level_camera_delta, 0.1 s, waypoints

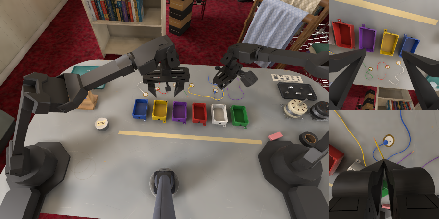R 265 596 493, 4 100 -5, 74 0 68, 0. L 3 490 379, -1 100 -1, -100 -1 -6, 66. Camera 1504, 0 85 53, 100 0 0

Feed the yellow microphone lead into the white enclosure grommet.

R501498499 L500500500500500500500
